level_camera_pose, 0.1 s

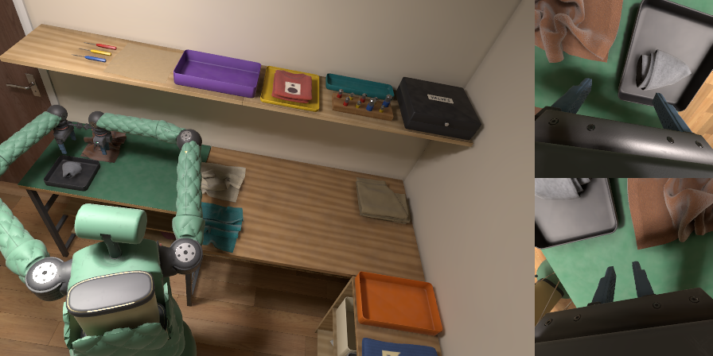R -678 1415 1395, -1 100 0, 7 0 100, 28. L -873 1414 1408, 1 100 0, -7 0 -100, 101. Base. Camera 1547, 11 73 68, 99 -15 0
R330854599499600500507500600028 L282854602501600500493500400101 B500500500

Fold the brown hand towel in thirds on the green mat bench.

B518505491
